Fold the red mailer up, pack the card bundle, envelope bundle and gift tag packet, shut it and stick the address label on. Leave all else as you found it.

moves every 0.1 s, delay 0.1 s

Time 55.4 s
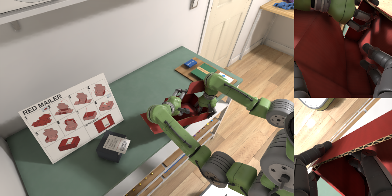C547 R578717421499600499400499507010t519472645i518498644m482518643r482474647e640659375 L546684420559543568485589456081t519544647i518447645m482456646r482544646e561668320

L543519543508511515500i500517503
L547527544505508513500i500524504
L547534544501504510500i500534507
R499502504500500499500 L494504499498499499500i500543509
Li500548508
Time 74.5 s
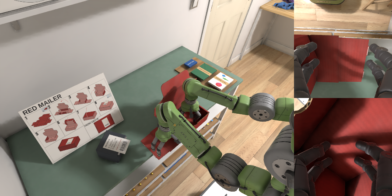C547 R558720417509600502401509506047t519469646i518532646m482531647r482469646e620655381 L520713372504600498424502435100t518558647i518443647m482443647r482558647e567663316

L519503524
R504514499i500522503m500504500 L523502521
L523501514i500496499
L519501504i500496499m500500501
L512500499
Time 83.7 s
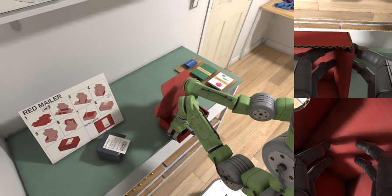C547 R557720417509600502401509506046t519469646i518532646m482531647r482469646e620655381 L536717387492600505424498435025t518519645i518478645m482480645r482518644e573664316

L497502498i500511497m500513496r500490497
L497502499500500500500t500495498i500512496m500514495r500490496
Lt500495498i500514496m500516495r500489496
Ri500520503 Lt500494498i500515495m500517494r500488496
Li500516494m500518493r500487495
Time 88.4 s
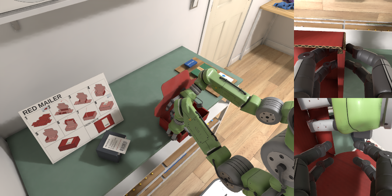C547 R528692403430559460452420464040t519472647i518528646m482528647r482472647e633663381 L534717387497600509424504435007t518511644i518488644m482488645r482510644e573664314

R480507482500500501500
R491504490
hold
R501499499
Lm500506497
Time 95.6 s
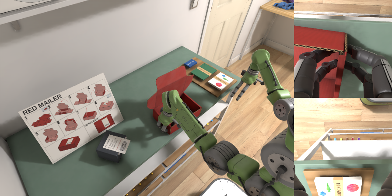C547 R647708458500600500424500436126t518399628i518601630m482601629r482399629e656662383 L523717399498600510424504436004t518509643i518489643m482486645r482505641e564662328

hold
Lm501524489r501478486
L500500499500500500500
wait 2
R500499499
Lt500493496i500513494m500515494r500486492
Lt500499499i500502499m500503499r500497499
Lt500501500i500499500m500499500r500501500
Lt500501500i500499500m500499500r500501500
Lt500502500i500499500m500499500r500501500
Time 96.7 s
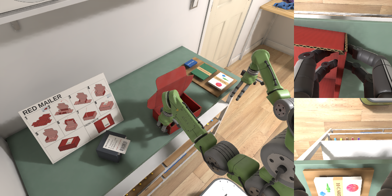C547 R647708458500600500424500436126t518399628i518601630m482601629r482399629e656662383 L523717399498599510424504436007t518511643i518487644m482484645r482507642e564662328

Lt500502500i500498500m500498500r500502500
Lt500507501i500493501m500495500r500509502
L500499499t501508503i500492502m500494501r500513504
Lt501508503m500496501r500512504
Li500496502
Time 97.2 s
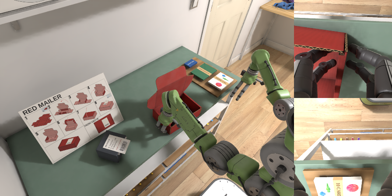C547 R647708458500600500424500436126t518399628i518601630m482601629r482399629e656662383 L523717399498600510424504436022t518519645i518481645m482479646r482517644e564662328

Lt500503501r500504501
hold
Li500499500
hold
L500496499
L499486498r500501501
L499477498
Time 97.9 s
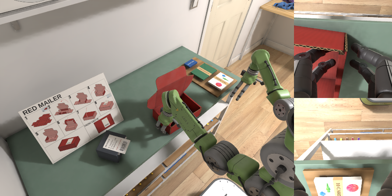C547 R647708458500600500424500436126t518399628i518601630m482601629r482399629e656662383 L523717399498600510424504436029t518522647i518477647m482478646r482522646e564662328

L500470499
L501467497
L500466493500499498500
L500470484502496496500
L501480469504493493500
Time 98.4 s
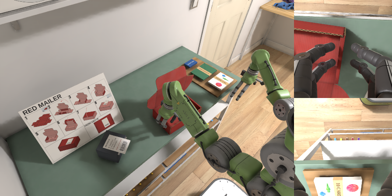C547 R647708458500600500424500436126t518399628i518601630m482601629r482399629e656662383 L522701398498599510424505435029t518522647i518477647m482478646r482523647e563656328

L501488458505491491500
L501492453506490489500
L501494452507490489500
L501496453506491489500e513501472
L501496458505491490500e512503479
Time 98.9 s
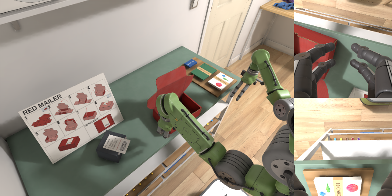C547 R647708458500600500424500436126t518399628i518601630m482601629r482399629e656662383 L523694377511597522438524425030t518522647i518477647m482478646r482523647e569654312

L501497468504493492500
L501499479503496495500
L501499490
hold
L500500499499500499500
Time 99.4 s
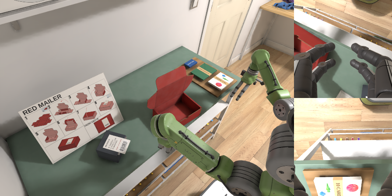C547 R647708458500600500424500436126t518399628i518601630m482601629r482399629e656662383 L523692363519593530449536422030t518522647i518477647m482478646r482523647e573654304

L500500499
hold
hold
hold
L501499498
L502499497
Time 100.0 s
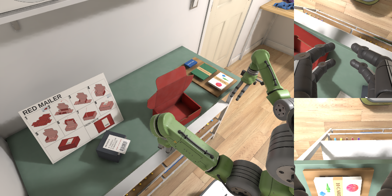C547 R647708458500600500424500436126t518399628i518601630m482601629r482399629e656662383 L523692363520593529450536421030t518522647i518477647m482478646r482523647e573654305

L501499498
hold
hold
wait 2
Le499508500
Re500499500 Le498511502
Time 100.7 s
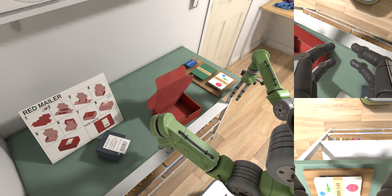C547 R647708458500600500424500436126t518399628i518601630m482601629r482399629e656662383 L523692363520593529450536421030t518522647i518477647m482478646r482523647e573654304

hold
hold
hold
hold
B502500500
B510499500
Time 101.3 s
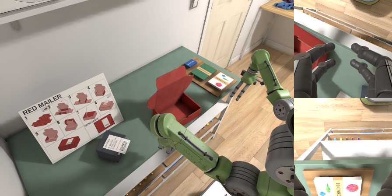C547 R647708458500600500424500436126t518399628i518601630m482601629r482399629e656662383 L523692363520593530450536421030t518522647i518477647m482478646r482523647e573656305

B522497501
B534496502
B543495502
B549495501
B550494501
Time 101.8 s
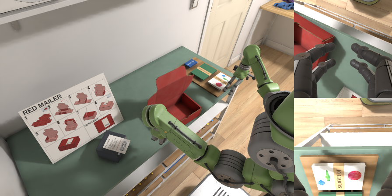C547 R637708471500600500424500435126t518399628i518601630m482601629r482399629e648662395 L515692376520593530450536421030t518522647i518477647m482478646r482523647e565657316

B547495502
B540496502
B530497501
B518497501
hold
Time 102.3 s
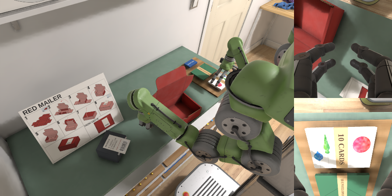C547 R624708490501600500424500435126t518399628i518601630m482601629r482399629e635662414 L502692394520593529450536421030t518522647i518477647m482478646r482523647e553656335

hold
hold
hold
hold
hold
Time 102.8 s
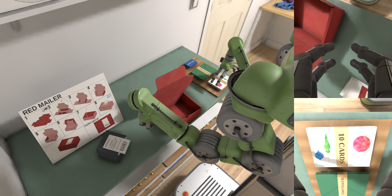C547 R625708490500600500424500435126t518399628i518601630m482601629r482399629e634662416 L502692393520593530450536421030t518522647i518477647m482478646r482523647e552656337

hold
hold
hold
hold
R500505500t500503502i500497502m500495503r500504503e500497500
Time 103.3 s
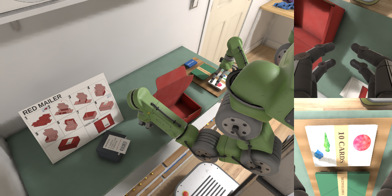C547 R624708490500600500424500435126t518399628i518601630m482601629r482399629e634662416 L502692394520593530450536421030t518522647i518477647m482478646r482523647e552656337

R500511501t500509507i500490505m500489506r500510506
R501513500t500511509i500489507m500487509r500513508
R501512500t500512509i500489507m500488508r500511507
R502511499t500513509i500489507m500489508r500510507
R501510499t500512508i500488508m500487508r500512508
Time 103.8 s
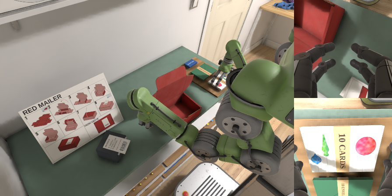C547 R625714491500600500424500435126t518413638i518589638m482587639r482412638e634663416 L502692394520593530451536421030t518522647i518477647m482478646r482523647e552656337

R501506499t500510506i500489507m500494504r500511507
Rt500497498i500495503r500506504
Rt500500499i500495502m500493503r500505502
Rt500506502i500487505m500484506r500513505
Rt500513505i500478507m500476508r500523507
Rt500514505i500477507m500475508r500526508
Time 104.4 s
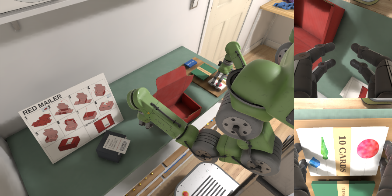C547 R625716491500600500424500435126t518419642i518580643m482580643r482419643e634664415 L502692394520593530451536421030t518522647i518477647m482478646r482523647e552656337

Rt500513505
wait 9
R500490499
R497478497500501500500
R487472491
R477472482500501501500
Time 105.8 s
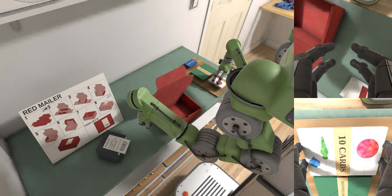C547 R623710490500600500424501436126t518420643i518579643m482579644r482419643e634662415 L502692394520593530451536421030t518522647i518477647m482478646r482523647e552656337

R469475475500502501500
R464480470499503500500
R463484467499503500500
R464487465499502500500
R467490463499502500500
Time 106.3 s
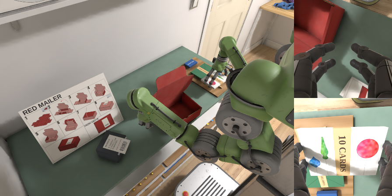C547 R605699476501600501421501439126t518420643i518579643m482579644r482419643e632656407 L502692394520593530451536421030t518522647i518477647m482478646r482523647e552656337

R472494463499503501500
R479497469
R500501498499500500500
hold
L500500500
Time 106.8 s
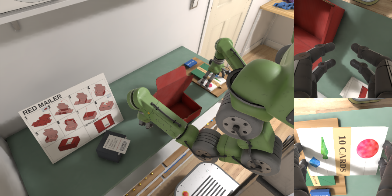C547 R600697470501600501420502441126t518420643i518579643m482579644r482419643e633653402 L502692394520593530450536421030t518522647i518477647m482478646r482523647e552656337

R500499498500499501500
R500499498
R502500499500501500500
hold
hold
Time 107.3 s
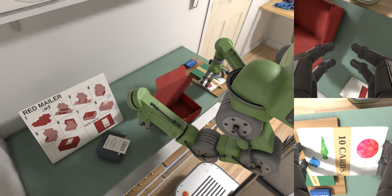C547 R599697470501600502420502441126t518420643i518579643m482579644r482419643e633653402 L502692394520593530450536421030t518522647i518477647m482478646r482523647e552656337

R506501504499499499500t500511504r500526508
R513503512
R520505520500498500500
R513502513
hold
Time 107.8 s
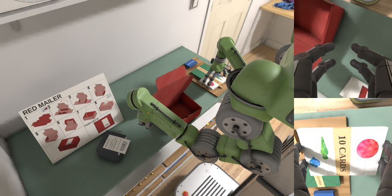C547 R604699475501600501420501439126t518420643i518579643m482579644r482419643e632654405 L502692394520593530451536421030t518522647i518477647m482478646r482523647e552656337

hold
R500499498 L500500498
L498500497 B499498500
L497499497 B499496500
L496499497 B499494500
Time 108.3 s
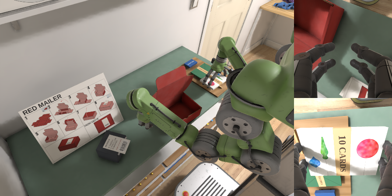C547 R605699475501600502421502439126t518420643i518579643m482579644r482419643e633655405 L502692394520593530451536421030t518522647i518477647m482478646r482523647e552656337

L495499497 B499493500
L493499496 B498491500
L492499495 B497490500
L490500493 B497489500
L490499492 B497488500
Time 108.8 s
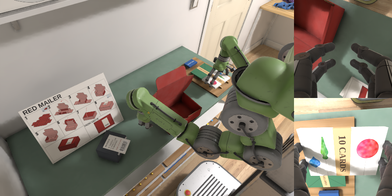C547 R609699478501600501421502439126t518420643i518579643m482579644r482419643e637655407 L502692394520593530451536421030t518522647i518477647m482478646r482523647e554655340

L489499493 B497487500
L487499493 B497486500
Rm500477507r500527508 L487500493 B497485500
L487500492 B496484500
L487499492 B496484500
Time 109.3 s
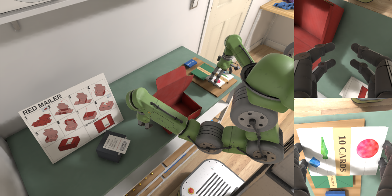C547 R616699481501600501421502439126t518420643i518579643m482579644r482419643e643655411 L501692394520593530451536421030t518522647i518477647m482478646r482523647e556654344

L487499491 B496484499
L486499491 B497484499
L486500491 B497485500
L486500492 B496485500
L487499492 B496485500
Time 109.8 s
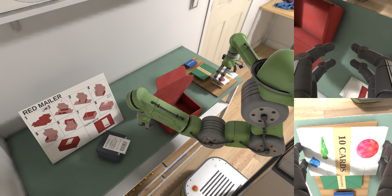C547 R625699485501600501420502439126t518420643i518579643m482579644r482419643e651655415 L501692394520593530450536421030t518522647i518477647m482478646r482523647e558653349

L488498492 B497486500
L489499493 B497487500
L489500494 B497488500
L490500494 B497489500
L492499494 B498490500
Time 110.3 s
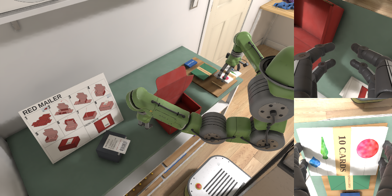C547 R631699488501600501420502439126t518420643i518579643m482579644r482419643e658655418 L501692394520593530450536421030t518522647i518477647m482478646r482523647e560652353

L493499495 B498492500
L494499496 B498493500
Rr500528508 L496500497 B499495500
L498499497 B500496500
L498499498
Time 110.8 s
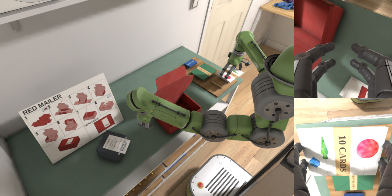C547 R635699490501600501420502439126t518420643i518579643m482579644r482420643e662655420 L502692394520593530450536421030t518522647i518477647m482478646r482523647e561651355

hold
hold
hold
hold
hold
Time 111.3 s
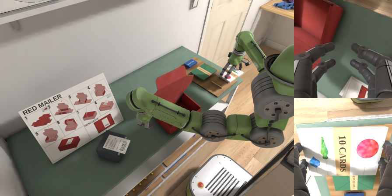C547 R635699490501600502420502439126t518420643i518579643m482579644r482420643e663655420 L501692394520593530450536421030t518522647i518477647m482478646r482523647e561651355

R489499505500499500500
R475499510499498500500
R464499513499497501500
R457499511500497501500
R456498496500499501500
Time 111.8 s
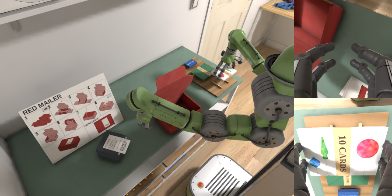C547 R623699495501600500422501437126t518420643i518579643m482579644r482420643e658653427 L501692394520593530450536421030t518522647i518477647m482478646r482523647e561651355

R459497478
R467497464500502501500
R475497457500503501500t500510504i500478507r500529509e501502482
R478498454500503501500e503505482
R477499454499503501500e502506485 Le499499501
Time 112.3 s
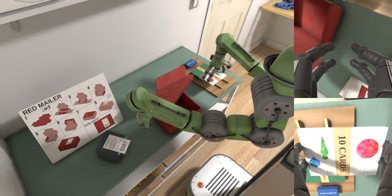C547 R603698480500600501421501439126t518420643i518579643m482579644r482419643e654652425 L501692393520593530450536421030t518522647i518477647m482478646r482523647e561651355

R476499456499503500500e500503488
R474499457499502500500e498499490
R471498458499502501500e493499494
R469498461e488499497
R465499465e482497500
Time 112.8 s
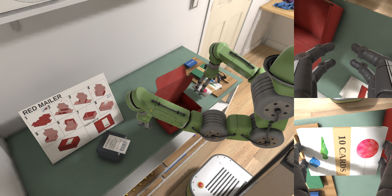C547 R588697457500600501418500443126t518420643i518579643m482579644r482419643e653653418 L501692394520593530450536421030t518522647i518477647m482478646r482523647e561651355

R462500468499500500500e476495501
R460500469e472495500
R460499469e471495499
R460499469e470496498 Le499499500
R460499469
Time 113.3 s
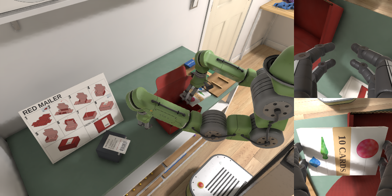C547 R566698440501600500418501443126t518420643i518579643m482579644r482419643e640651418 L501692394520593530450536421030t518522647i518477647m482478646r482523647e561651355

R460499470
R460500471
R465506474
R471513478
R484522488
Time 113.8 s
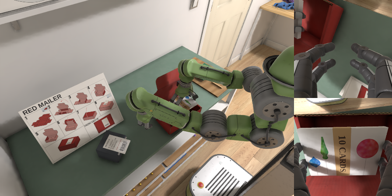C547 R545700425502600500418501443126t518420643i518579643m482579644r482419643e621646416 L501692393520593530450536421030t518522647i518477647m482478646r482523647e561651355

R496528497
R502532500m500478507r500530509
R502531501
R502525501
R501518501
